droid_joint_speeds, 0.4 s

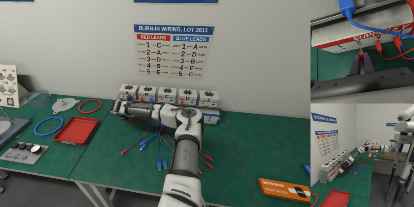R joints 16 87 -103 87 50 -69 85, 874 253 45, 60 -1 -80, -2 -100 -1, 11. Torso joints 654. Base. Head 7 39. Camera 255 11 657, 77 10 -63, 13 -99 0

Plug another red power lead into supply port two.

[-0.01, -0.01, 0.00, -0.04, -0.01, 0.01, -0.01, 1.00, 0.000, 0.000, 0.000, 0.000, 0.00, 0.00]
